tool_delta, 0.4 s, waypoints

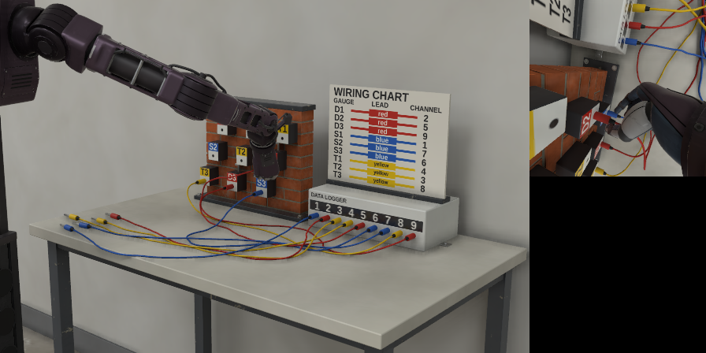R 2 417 1986, -19 35 92, 33 90 -28, 12, tips 13 22 104, 12 57 105, 6 37 62, -8 34 55, -18 33 49. Base. Camera 561, 0 22 98, 100 0 0

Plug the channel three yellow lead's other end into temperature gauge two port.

R500500497500500500499t500500500i500499501m500500500r500500500l500500501 B500500500
